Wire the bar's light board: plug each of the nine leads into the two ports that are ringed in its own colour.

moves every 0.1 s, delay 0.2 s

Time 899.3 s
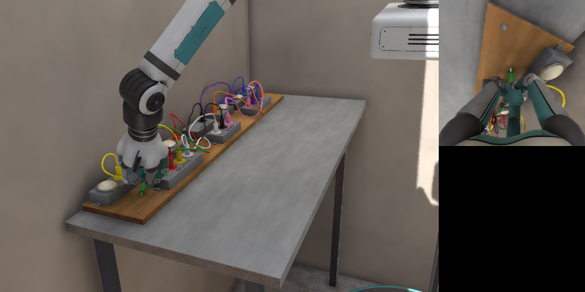C522 R452607460482592534449462577022t500520615i496505630m510513646r515485589l484495647e536481464

R501503502
hold
Rl500499501
Rl499498501
Rt500506490l499497502
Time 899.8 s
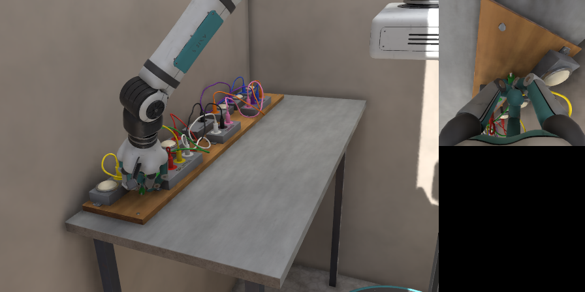C522 R451610461481592534450462577022t500520615i496505631m510513646r515485589l485496646e535483465

Rt500506491i490499491m495493499
Rt500506492i488500488m490486490l507501500
Rm490486490l516504490
Rt500506492m490487489l516504489
Rm489488489
Rm487490489l514505491
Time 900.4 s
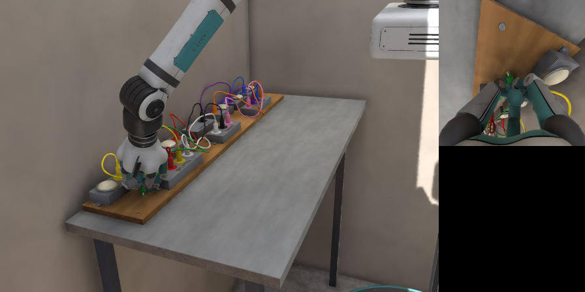C522 R451609461482592534450462577017t500520616i496505631m507506644r515485589l486496647e535483465

Rl513506492
Rt500506491
hold
hold
R503494498
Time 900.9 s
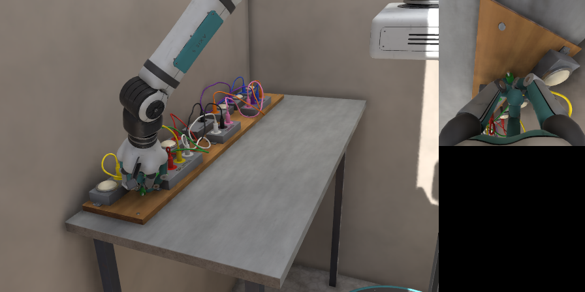C522 R451610461481592534450462577017t500520615i496505631m507505643r515485589l487495645e535484465

R504487496
R504481495
R505477496
R505474498500499500500
R505471499500498499500
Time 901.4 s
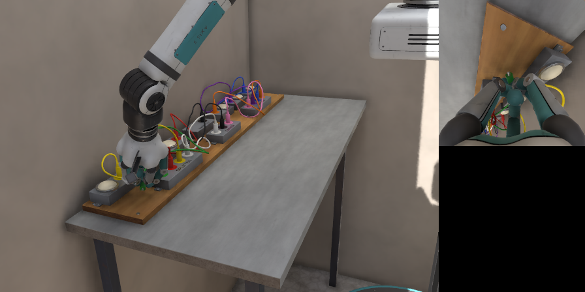C522 R452605460481592534450462577017t500520615i496505631m507505643r515485589l487494646e536480464

R507469501500497498500
R510468503499496498500
R516467505498495497500
R521467506498493496500
R526471506498491495500
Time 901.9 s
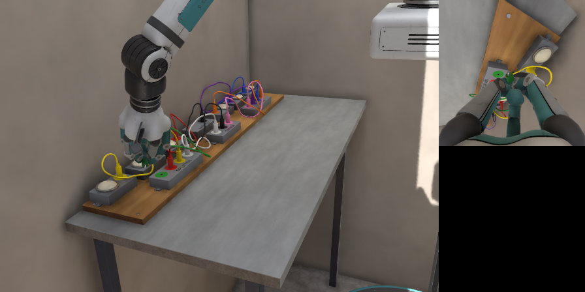C522 R455589460482593532445463575017t500520615i496505631m507505643r515485589l487494646e539465465

R532477505497490495500
R536487503497489495500
R538496502497489494500
R539507501497489493500
R538514500497489494500
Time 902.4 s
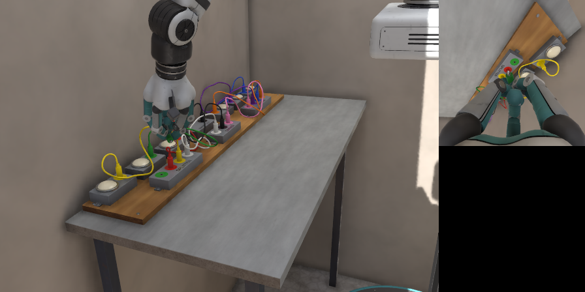C522 R471578462484596524429472565017t500520614i496505631m507505643r515485589l487494646e548446469

R537520499497489495500
R535523499497490495500
R531524499498492495500
R528524499498493496500
R525525499498495497500
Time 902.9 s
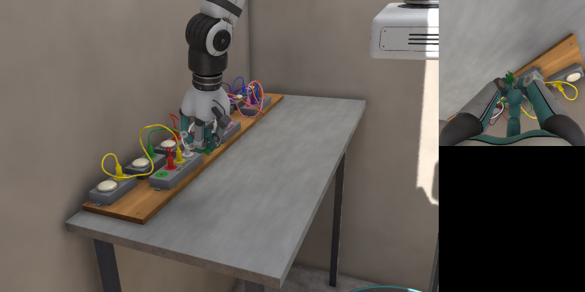C522 R490588461490598517416483551017t500520615i495505630m507505643r515485588l487494646e551442470

R522525499499496498500
R518524498
R515523497
R512522498
R510520499
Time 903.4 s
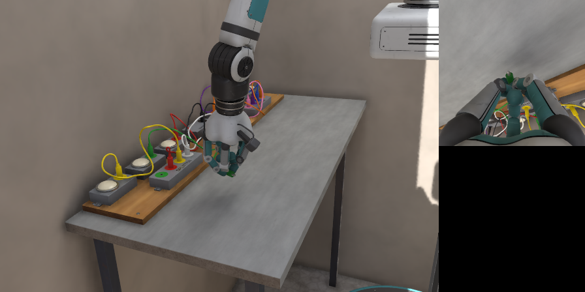C522 R501601460493599514411487545017t500520615i496505631m507505643r515485589l487494646e548447467

R508517499
R506514498
R504511499
R503508500
R502504501
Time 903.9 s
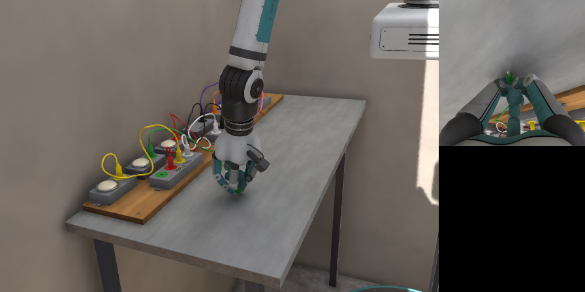C522 R505611458493599514411487545017t500520614i496505631m507505643r515485589l487494646e545454464

R501502501
hold
R501500500
hold
hold
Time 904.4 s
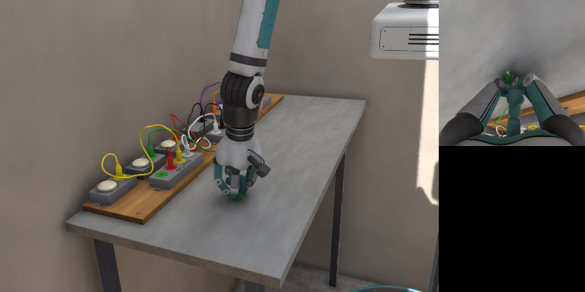C522 R505614458493599514411487545017t500520615i495505630m507505643r515485589l487494646e544457463

hold
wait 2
Ri489500488m505507500l497499500
Rt500506492l495498500
Rt500506492m505507500l494498499
Rt500506492m505508501l497499500
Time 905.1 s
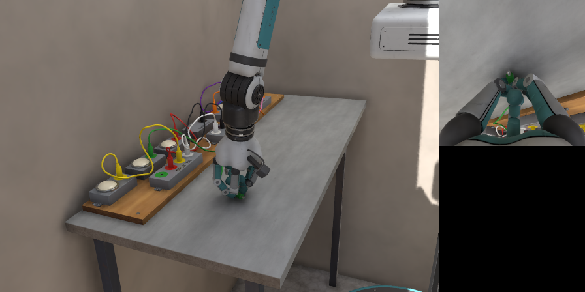C522 R505614458493599514411487545019t500520615i495505631m509508642r515485589l486494646e544457463

Rt500506492i489500488m501503503l500501501
Rm497500502l502502501
Rt500506491i489500488m496497501l502502501
Rm498499501
Rl501501500
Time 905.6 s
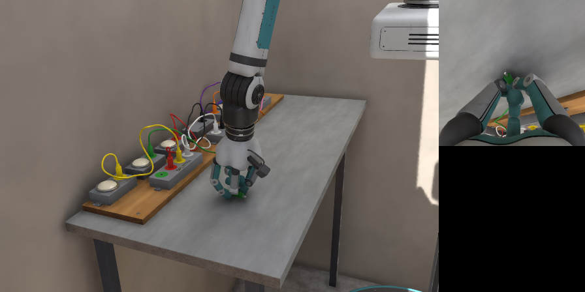C522 R505614458493599514411487545023t500520615i496505631m512514645r515485589l483493646e544457463

Rm500500501l502502500
Rt500506492l502502500
hold
Rt500506492l500501500
Rt500506492i489500488l499500500
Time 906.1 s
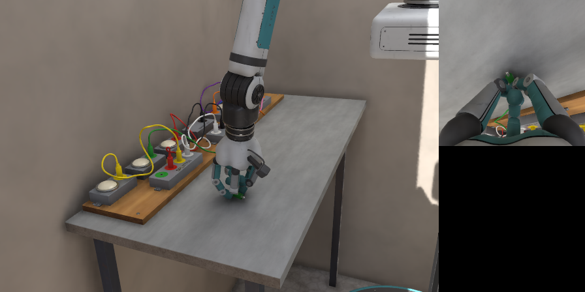C522 R505614458493599514411487545023t500520615i496505630m510513646r515485589l486495647e544457463

R501497501499500501500l498499500
R501487503497499504500l498498500
R500477505494499506500i489500488l499499500
R499476507490500508500
R498482508486500508500i489500488m499500500
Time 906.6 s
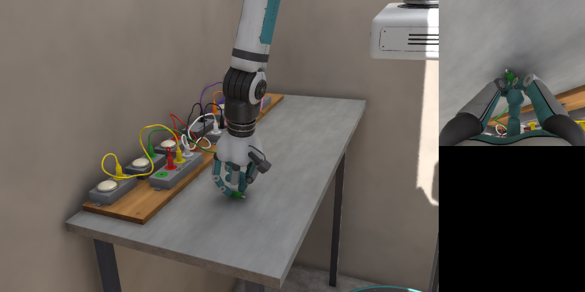C522 R505611459489599511412485544023t500520615i496505630m510513646r515485589l484495646e545454464

R498487508485500507500t500505491
R497490506488501505500
R500494503491501501500t500505492
R501496502492501499500
R502497503491501499500t500506493i489500488
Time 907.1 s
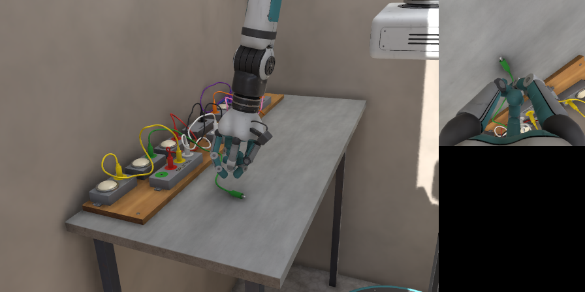C522 R503603462477597490414485549022t500520614i496505630m510513646r515485588l484494646e547445475

R501496503491501500500t500506493
R501496503492501500500
R500496504491501500500
R498495505486501498500i489500488
R497494507481501495500
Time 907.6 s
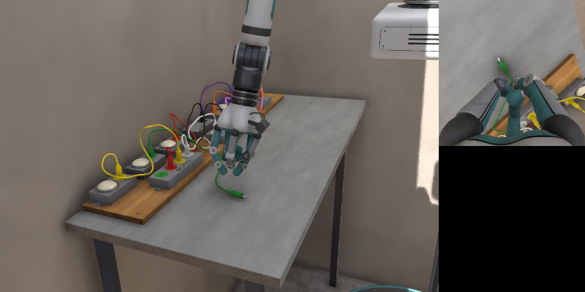C522 R503601462478595476415493552022t500520616i495505630m509513646r515484588l484494646e546444481

R497494509478500492500t500506492i489500488
R496494509478498489500
R496495508480494487500
R496496508484489484500
R496498508489486482500
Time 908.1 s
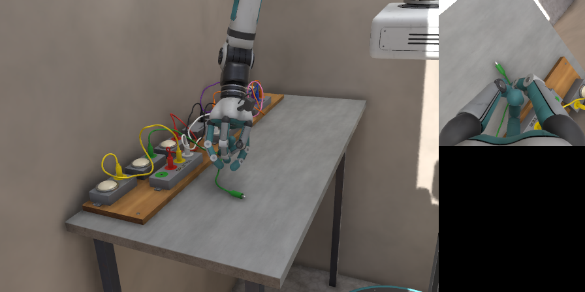C522 R500598465490583444416523549022t500520615i496505631m509513646r515485589l484495646e542449496

R496500508495484482500t500505492
R496503507500483484500
R497508506502487489500t500506492
R499512504503492493500i489500488
R501508503t500506492
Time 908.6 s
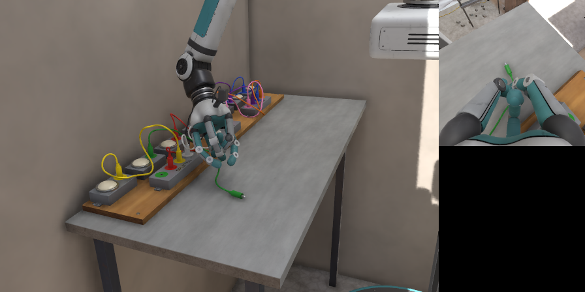C522 R499598469530572438418553522022t500520615i495505630m509513646r515484588l484495646e535465502

R501502501
Rt500505492i489500488
hold
hold
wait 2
Rt500506493
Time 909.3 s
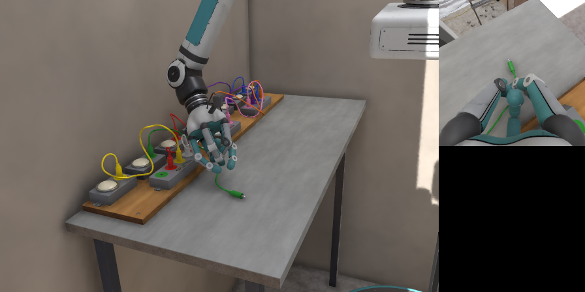C522 R498601469536572441420556520022t500520616i495505630m509513646r515484588l484495646e533472501

hold
Ri489500488
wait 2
R502500499500497500500
R502501497500493500500t500505492
R502502494500488501500
R503504492500483501500
R504506491500482500500
R504508489500483500500
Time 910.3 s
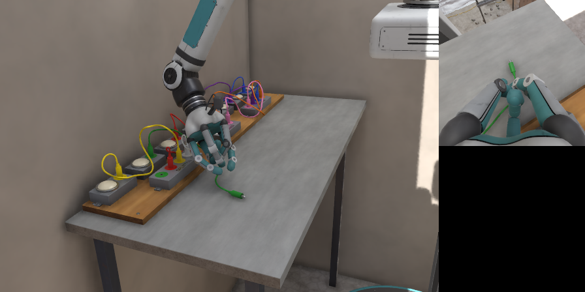C522 R499602468541572444418556512022t500520614i496505630m509513646r515485588l484495646e532474499

R505511489500487500500t500506493
R506514489500492499500
R504514494
R502512498
R501512501
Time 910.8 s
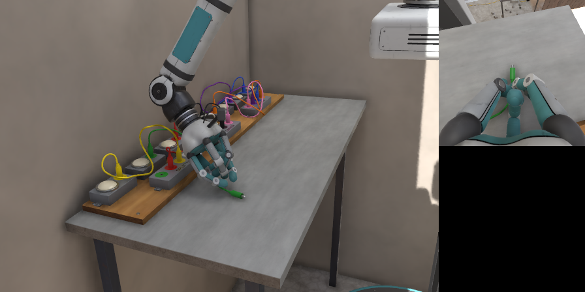C522 R501608463554572457418556490023t500520615i495505630m509513646r515484588l484495646e530482491

R501512501500500501500
R501508501t500505492
R501502500t500505492m500501501l500501501
Rm499504503l498504502
Rm498506503l496507502
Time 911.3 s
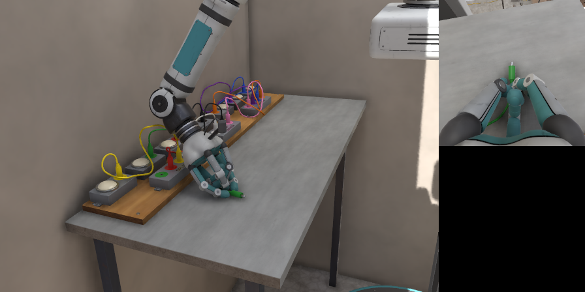C522 R501614462555572457418556490022t500521614i496506630m510511645r515485589l486493646e530488491

Rm497509504l494509502
Rt500506493m497511504l493511502
Rt500502500i493498496m494507502l497511501
Rt500505495i490499489m487488490l515510490
Rt500505493
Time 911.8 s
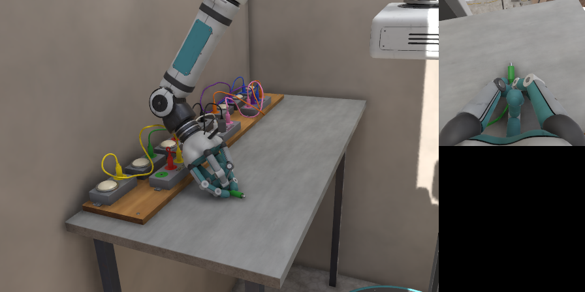C522 R501613462555572457418556490021t500520615i495505630m509511647r515484588l486494647e530488491

Rt500505492i489500489m492492493l508505494
Rt500505492i489500488m492496495l505507496
Rm493497496l504507497
Rt500505493l503507497
hold
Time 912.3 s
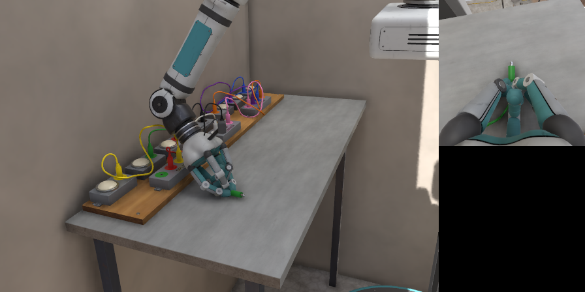C522 R501614462555572457418556490018t500520615i496505631m505507644r515484589l491497644e530488491

hold
hold
R502498501
R502493501
R500480501500500501500
R497467501500501504500t500505493m493494494l507506495
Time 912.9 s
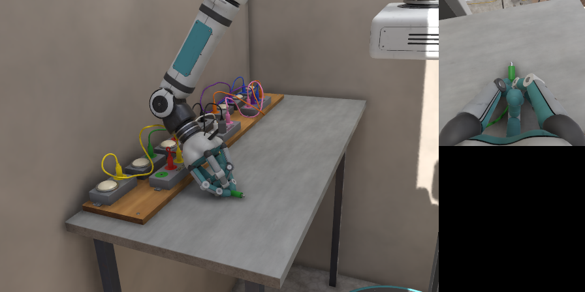C522 R501614462555572457418556490018t500520614i496505631m505508644r515484588l490498644e530488491

R492459502500505511500m492492493l510506493
R489456503500508518500t500505493m491491492l511507492
R486458504501509524500t500505494l512507491
R485464504504510528500i490500488m490490491
R484470503508509529500t500505494
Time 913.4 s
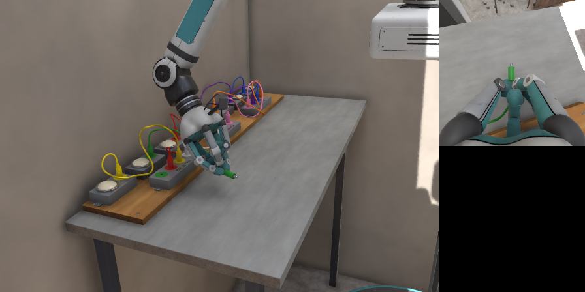C522 R497598463540579454410543496018t500520614i495505630m504509644r515484588l489499645e534467492

R483475503512507529500
R483479503516505529500
R482482503518504528500
R486487503516502521500
R492493503511501512500
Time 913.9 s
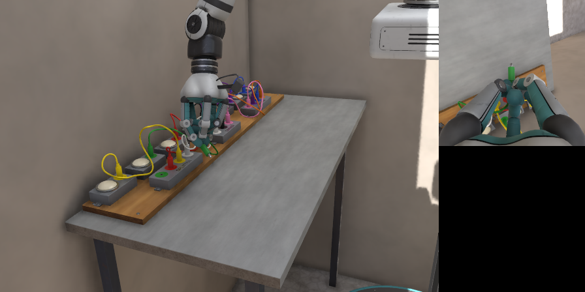C522 R486584465488594467401491511018t500520614i496506630m504508644r515485588l490499644e549439489

R496497502506501506500
R497498501505501505500
R498498501505500505500
R498498500504500505500
R497497499504500505500
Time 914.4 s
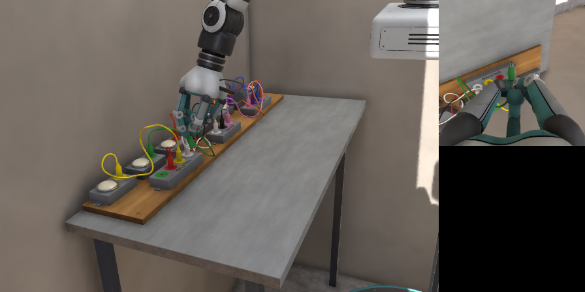C522 R481580466466593486406467510018t500520615i495506630m504508644r515484588l490499644e554434483

R498498500504500505500
R499499502505501504500
R499499503505501504500
R497498502507500505500
R490498502515501510500
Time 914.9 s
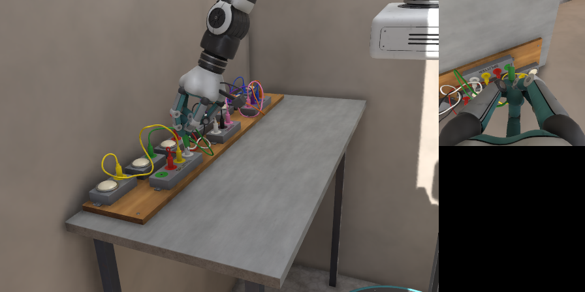C522 R478579467458591493409459507018t500521614i496506630m504508644r515485588l490499644e555434481

R483499502524502515500
R479504502529503516500
R478510502528504514500
R480521503523505510500
R483530504516504506500
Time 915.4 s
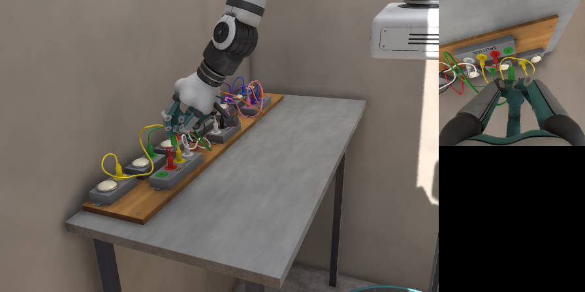C522 R471579468442579522419442493018t500520615i495505630m504508644r515484588l490499644e552440470

R490530504509502503500
R496523503503501501500
R500512501
R501503500500500500500
R501499500
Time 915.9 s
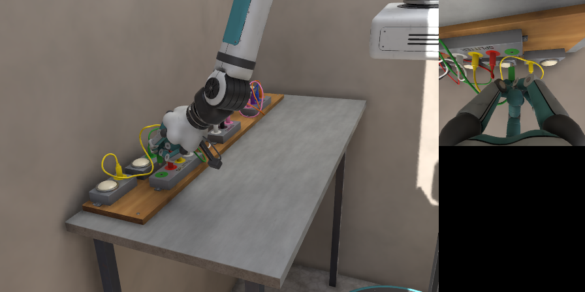C522 R463592471438565544423438482018t500521614i496506630m504508644r515484588l490499644e543460461

hold
hold
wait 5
R501500500
R501502500499501501500
R502504500499501502500
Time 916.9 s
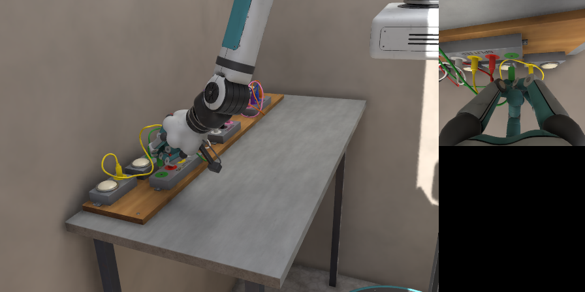C522 R463593471438565544423438482018t500520615i496506630m504508644r515484588l490499644e543461461

R502505500500501503500
R503505500500502503500
R502503500
R502502500500501502500
R502503500500500501500
